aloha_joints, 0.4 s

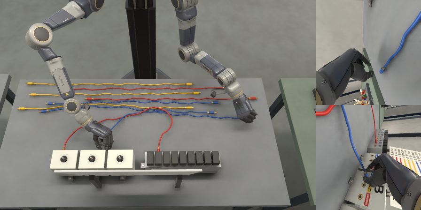R joints 32 91 -131 63 25 20 16, 680 -150 60, 71 3 -70, 1 100 4, 9, tips 15 29 124, 15 64 125, 7 43 74, -10 40 66, -21 39 59. L joints 31 21 0 87 -9 -49 -48, 528 530 52, 8 73 -68, -100 7 -4, 7, tips 15 -31 124, 15 -62 125, 6 -44 75, -10 -40 66, -22 -39 60. Torso joints 607. Base. Camera 1076 81 1202, -47 1 -88, 1 100 0
[0.534, 0.359, 0.004, 1.521, -0.164, -0.859, -0.846, 0.08, 0.015, -0.031, 0.124, 0.015, -0.062, 0.125, 0.006, -0.044, 0.075, -0.010, -0.040, 0.066, -0.022, -0.039, 0.060, 0.556, 1.580, -2.291, 1.092, 0.438, 0.353, 0.287, 0.10, 0.015, 0.029, 0.124, 0.015, 0.064, 0.125, 0.007, 0.043, 0.074, -0.010, 0.040, 0.066, -0.021, 0.039, 0.059, 0.607, 0.000, 0.000, 0.000]

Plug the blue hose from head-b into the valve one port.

[0.540, 0.331, 0.005, 1.527, -0.155, -0.836, -0.856, 0.08, 0.015, -0.031, 0.125, 0.015, -0.063, 0.126, 0.007, -0.043, 0.074, -0.010, -0.040, 0.066, -0.022, -0.039, 0.060, 0.556, 1.580, -2.291, 1.092, 0.438, 0.353, 0.286, 0.10, 0.014, 0.030, 0.124, 0.015, 0.064, 0.125, 0.007, 0.043, 0.074, -0.010, 0.040, 0.066, -0.021, 0.039, 0.059, 0.607, 0.000, 0.000, 0.000]
